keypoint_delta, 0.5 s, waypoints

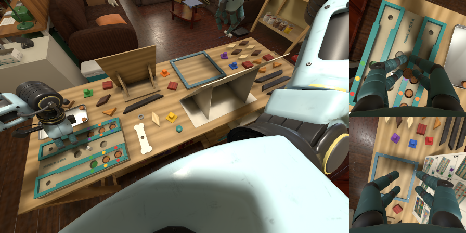R 239 266 615, 27 94 21, 61 0 -79, 32, tips 19 -24 131, 19 24 131, -19 24 131, -19 -24 131. L -425 450 136, -31 91 -27, -68 -1 73, 2, tips 19 10 130, 19 -8 129, -19 -17 131, -19 18 131. Base. Camera 557, 0 88 48, 100 0 0

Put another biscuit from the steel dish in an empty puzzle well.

R500500500498500504504500497t500499500i500500500m500500500r500500500 L542518433557500452580500481t500502500i500498501m500505498r500495498 B500500500
